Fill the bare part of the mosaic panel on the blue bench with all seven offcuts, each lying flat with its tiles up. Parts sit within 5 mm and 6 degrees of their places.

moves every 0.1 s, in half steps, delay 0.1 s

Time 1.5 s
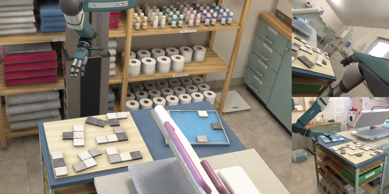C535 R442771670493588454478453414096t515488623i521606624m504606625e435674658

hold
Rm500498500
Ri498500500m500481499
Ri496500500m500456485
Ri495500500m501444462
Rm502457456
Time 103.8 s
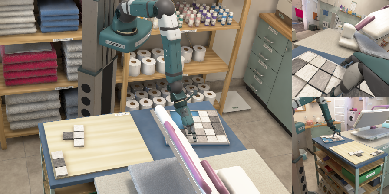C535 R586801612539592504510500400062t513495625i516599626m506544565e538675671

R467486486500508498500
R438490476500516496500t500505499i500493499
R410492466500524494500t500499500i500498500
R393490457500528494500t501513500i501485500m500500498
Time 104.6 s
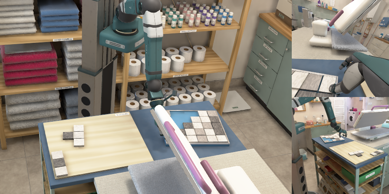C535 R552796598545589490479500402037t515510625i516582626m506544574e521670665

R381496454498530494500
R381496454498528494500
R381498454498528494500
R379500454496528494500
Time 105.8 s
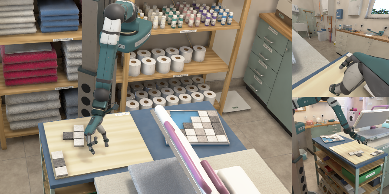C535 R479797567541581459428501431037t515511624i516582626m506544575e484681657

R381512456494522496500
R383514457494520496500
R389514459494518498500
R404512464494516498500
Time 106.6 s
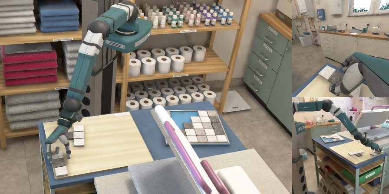C535 R440802551532576444413500450037t515511624i516582626m506544575e467701656

hold
hold
R500504500
R500508500
R500516500
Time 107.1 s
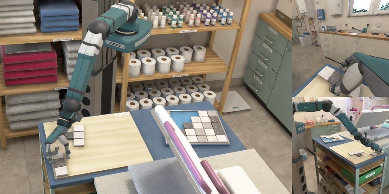C535 R439802551532576444413500450037t515511624i516582626m506544575e467702656

R500522500t500501500
R500518500t500506500i500495500m500500499
R502510500i500496500
R500504500t500512500i500488500
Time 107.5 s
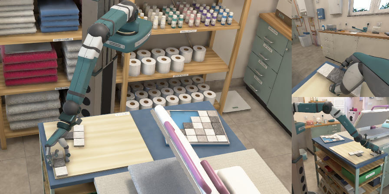C535 R439806551532576444413500450035t516512624i516580626m506544574e467705656

Rt499512500i499488500
Rt499511500i500501500
Rt499502500i501495499
Rt499509498i501488497m500500498
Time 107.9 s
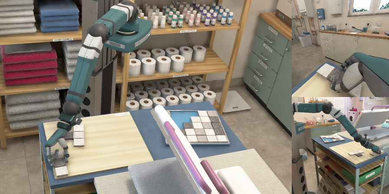C535 R439806551532576444413500450027t517518625i515577626m506544574e467706656

Rt499515496i502479495m500500497
R500504500t499518496i502478495m500500497
Rt500519496i503477495m500500497
R502504502504498502500t500518496m500500497
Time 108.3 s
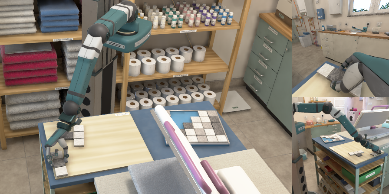C535 R439806551532576444413500450026t517519624i515575625m506544571e467706656

R502502500508494505500m500500497
R504500498517486511500i502478495m500500497
R504500496525478516500
R506500494529472520500t498518496m500500497
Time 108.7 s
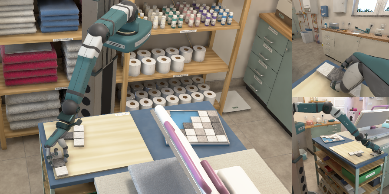C535 R438806551531583453417499444025t518519624i515575625m506544567e467706656

R506500494530466524500
R508500494528462526500
R510502493526460526500m500501498
R510502493519466523500
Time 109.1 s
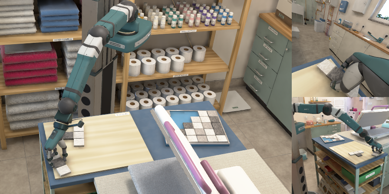C535 R438805551523595479434499425025t517519624i514575625m506544565e467708656

R510504495513476515500
R506504498502496502500
R504504502491516489500
R502502504482534477500
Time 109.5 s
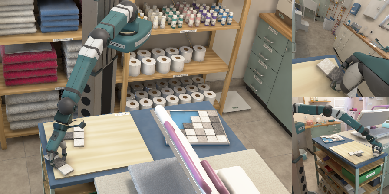C535 R439805551518597487442500419026t515519624i515575625m506545563e468712656

R500498506476540471500
R498480506481528481500t504517497m500500499
R498462502492512493500
R504462506
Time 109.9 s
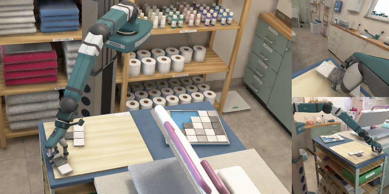C535 R439803551528591469426500433026t514519624i515574625m506545563e467705656

R517474513500500500500t504519496
R540486530500496500500
R563494546500492500500
R582498561500490500500
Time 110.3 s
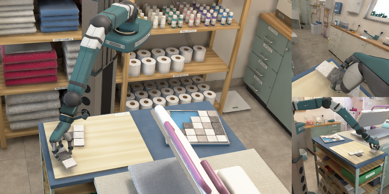C535 R445798556529591469427500432026t515518624i515574625m506545562e469695657

R597498570500488500500
R603498574500488500500
R605498573502486500500
R605498573502484500500
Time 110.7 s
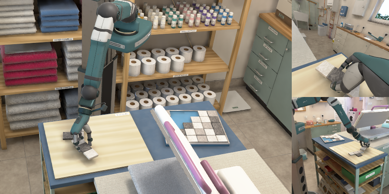C535 R466798571531591471433499426026t516518624i515574625m506545562e476681658

R607500573502484500500
R607500573502484498500
R607500573502482498500
R607500573500480500500
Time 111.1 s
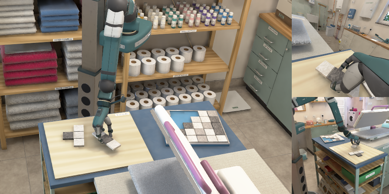C535 R485798585534591475441500419026t516518624i515574625m506545562e486672661

R607500571500480500500
R609500573502478498500
R609500573502478498500
R609502573500476500500
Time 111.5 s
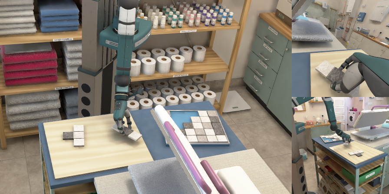C535 R510798604537591481456500410026t516518624i515574625m506545562e497667663

R607502573500474500500
R609502573500474498500
R609500573502474498500
R609502575502472500500
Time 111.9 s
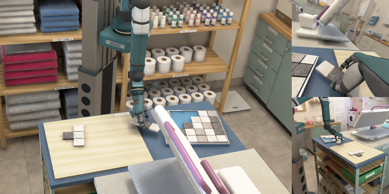C535 R532798620540591488474499404026t516518624i515574625m506545562e510665666

R609502575500470500500
R609502575500470500500
R609502575500470498500
R609502575500468498500
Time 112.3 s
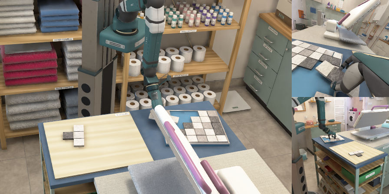C535 R554798636542591498496500400026t516518624i515574625m506545562e525664671

R605502573502470500500
R592502564502474500500
R575502551500478498500
R550500535500486498500
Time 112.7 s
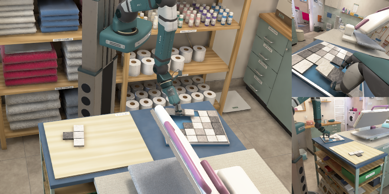C535 R574799650541591507516500401026t516518624i515574625m506545562e539665679

R527500518502492500500t503520496i502481496
R512500507
hold
R502498502500500498500
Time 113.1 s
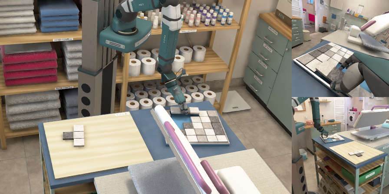C535 R579799654541591509521500402026t517518624i515574626m506545562e543665682

hold
hold
R500500498500496504500
R500498498498494506500
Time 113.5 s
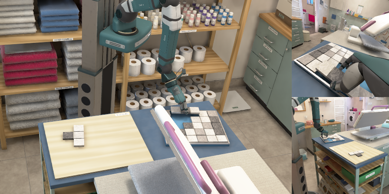C535 R579799654541591509521500402026t517518624i515574626m506545562e543665682

R500498498498494506500
R500500498498494506500
R502506498
R500510500
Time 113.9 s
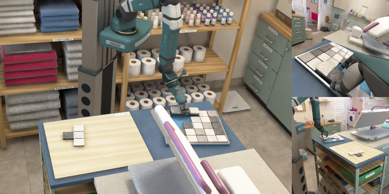C535 R579799654536593510526500403026t517518624i515574626m506545562e543664682

R500514502
R500514500
R500510500
R500506500t501515497i501485497
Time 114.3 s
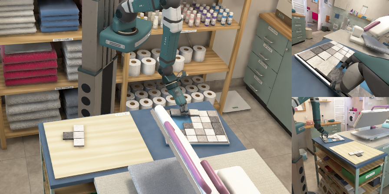C535 R579803654536593510526500403026t517518624i515574626m506545562e544667681

Rt500505499i500495499
Rt500499500i500501500
Rt500497500i501503500
Rt500494500i501504500
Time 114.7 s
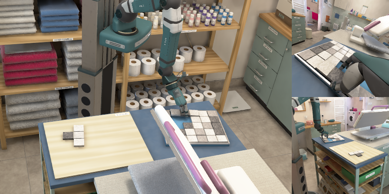C535 R579803654536593510526500403028t517518624i515576626m506545562e544668681

Rt499493500i500505500m500499505
Rt499496500i500504500m500498507
Rt499499500m500498508
Rm500500506
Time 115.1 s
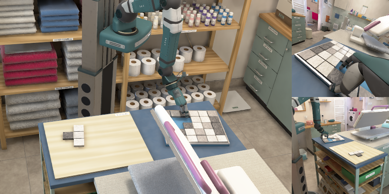C535 R579803654536593510526500403035t516512624i515581626m506543568e544668681

Rt499501500m500501505
hold
hold
R500494500
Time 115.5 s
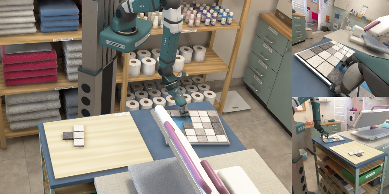C535 R579803654536593510526500403035t515513624i515581626m506544573e544668681

R500486500t500497500i500503500
R498482498
R494480492498500502500
R482480473494502504500
